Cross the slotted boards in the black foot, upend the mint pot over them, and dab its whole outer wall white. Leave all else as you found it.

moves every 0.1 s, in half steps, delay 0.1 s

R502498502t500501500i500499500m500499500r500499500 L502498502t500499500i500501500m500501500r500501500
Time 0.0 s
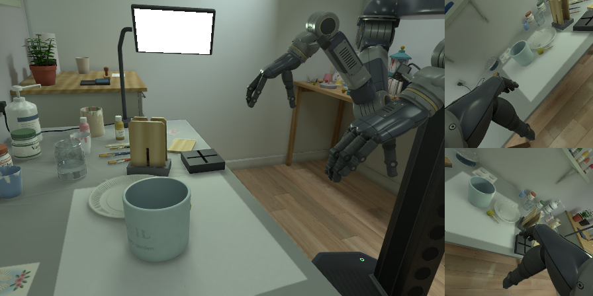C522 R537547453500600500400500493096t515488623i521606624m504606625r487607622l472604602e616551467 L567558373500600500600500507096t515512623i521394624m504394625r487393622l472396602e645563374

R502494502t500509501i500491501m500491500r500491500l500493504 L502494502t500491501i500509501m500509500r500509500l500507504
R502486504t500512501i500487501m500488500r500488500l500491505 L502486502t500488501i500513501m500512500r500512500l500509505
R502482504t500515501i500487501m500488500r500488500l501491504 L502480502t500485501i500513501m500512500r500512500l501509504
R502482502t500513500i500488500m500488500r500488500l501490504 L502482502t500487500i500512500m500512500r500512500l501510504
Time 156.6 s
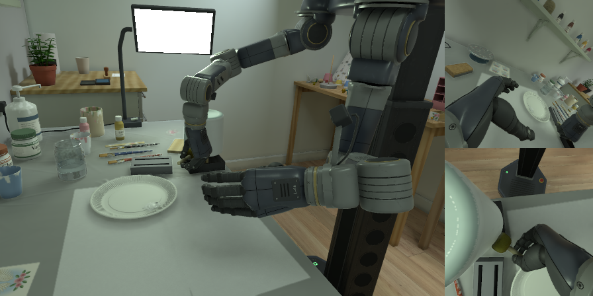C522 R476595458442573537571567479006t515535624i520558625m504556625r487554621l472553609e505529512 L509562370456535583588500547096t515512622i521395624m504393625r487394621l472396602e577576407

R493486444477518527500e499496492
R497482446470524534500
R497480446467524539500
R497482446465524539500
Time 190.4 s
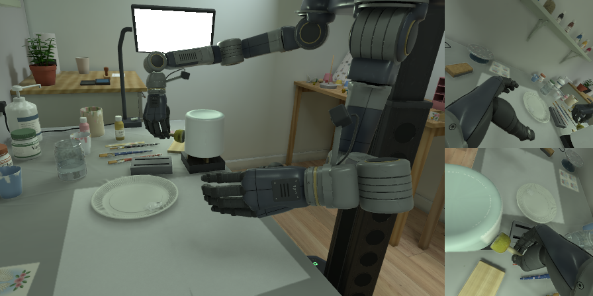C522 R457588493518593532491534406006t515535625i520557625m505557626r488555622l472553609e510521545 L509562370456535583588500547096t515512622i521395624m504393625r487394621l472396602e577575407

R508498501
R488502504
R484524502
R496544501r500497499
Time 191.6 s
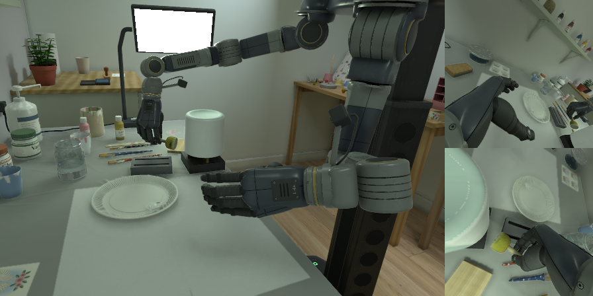C522 R449588486499591541490540409006t515535625i520557625m505556626r487554621l472553609e507519538 L509562370456535583588500547096t515512622i521395624m504393625r487394621l472396602e577575407

R502470389517484550500e479470460
R507480386515484551500e479474448
R515490385511486551500e482484440
R521498386509488551500e484492427
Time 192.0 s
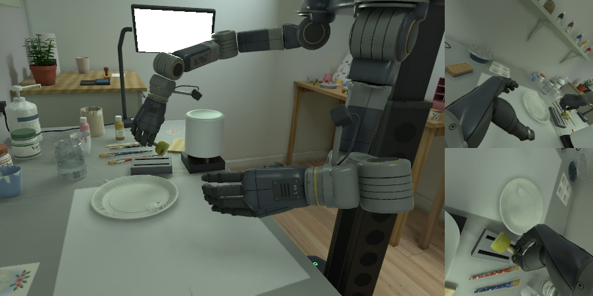C522 R448583461461578548483546413006t515535625i520557625m505556626r487554621l472553609e502513527 L509562370456535583588500547096t515512622i521395624m504393625r487394621l472396602e577575407

R524506392507490552500e489504419
R525510396502492550500e497516412
R529514395499494551500e505528402
R531518397499496553500e516538391
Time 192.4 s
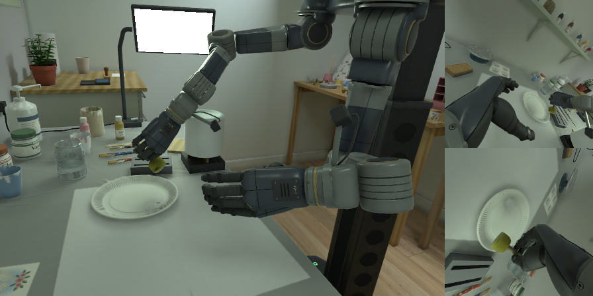C522 R452585437432557547472540412006t515535625i520557625m505556626r487554621l472553609e502516508 L509562370456535583588500547096t515512622i521395624m504393625r487394621l472396602e577575407

R531524399497500553500e531548383
R530528407495502551500e547554381
R524532434495502539500e548548407
R515536464495502525500
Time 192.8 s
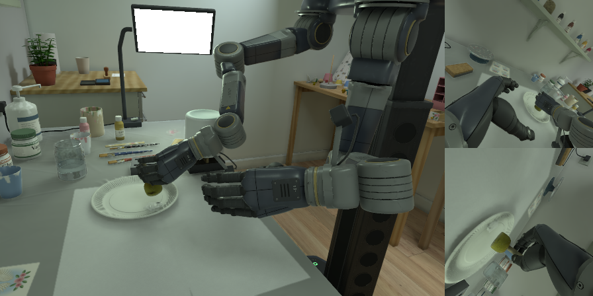C522 R458590417417532546461526412006t515535625i520557625m505556626r487554621l472553609e510526484 L509562370456535583588500547096t515512622i521395624m504393625r487394621l472396602e577575407

R505536489498502512500
R500534500
R501520504
hold
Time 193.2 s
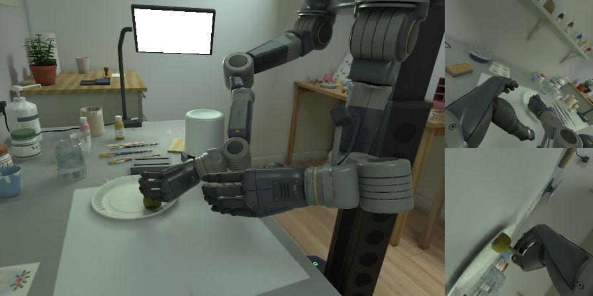C522 R459596415416527546459522412006t515535625i520557625m505556626r487554622l472553609e515531479 L509562370456535583588500547096t515512622i521395624m504393625r487394621l472396602e577575407

R502502504
hold
hold
R501500504
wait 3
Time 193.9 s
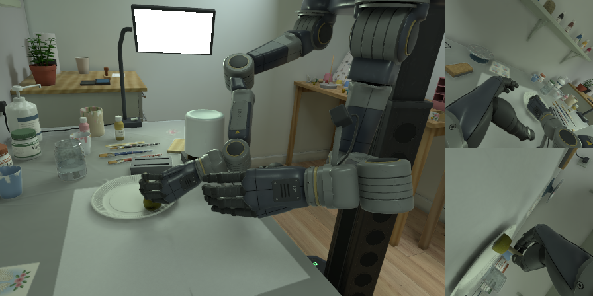C522 R459596415416527546459522412006t515535625i520557625m505556626r487554622l472553609e515531479 L509562370456535583588500547096t515512622i521395624m504393625r487394621l472396602e577575407

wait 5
R501480504
R499460506
R483444524495504491500
R464438547491508481500e456454562
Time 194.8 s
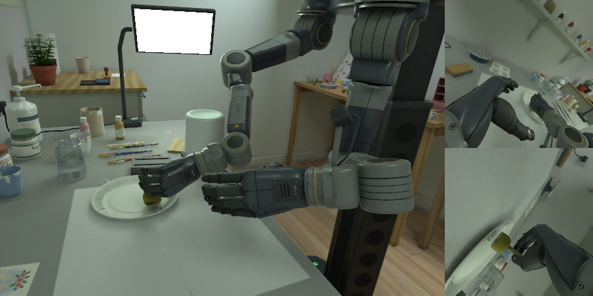C522 R457590417417530546459522412006t515535625i520557625m505556626r487554622l472553609e511527484 L509562370456534583588500547096t515512622i521395624m504393625r487394621l472396602e577575407

R446444578488512471500e453452587
R438456597485512466500e459456606
R437464607483514464500e470462613
R444470612485514462500e484470609
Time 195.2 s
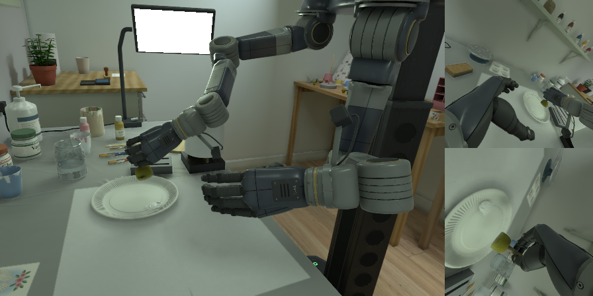C522 R445581436431554549456524413006t515535625i520557625m505556626r487554622l472553609e502517506 L509562370456535583588500547096t515512622i521395624m504393625r487394621l472396602e577575407

R454472615485516460500e496474605
R463472620483518460500e503474598
R478476622483518460500
R490476624482518458500
